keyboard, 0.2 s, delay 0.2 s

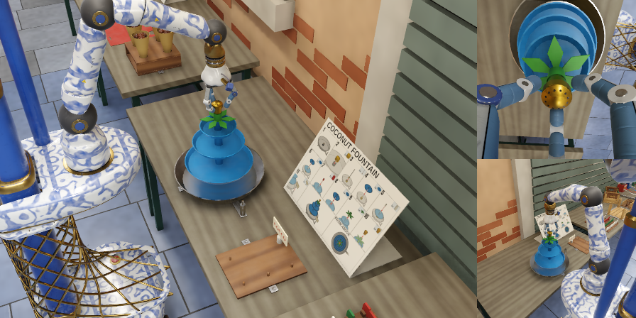R -71 983 1387, 1 100 0, -100 1 3, 41, tips 0 -28 147, 25 14 147, -24 14 146. Base. Camera 2046, 0 66 75, 100 0 0

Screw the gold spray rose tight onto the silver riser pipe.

> x13 thumb 0 2 0 index -2 -1 0 middle 1 -1 0
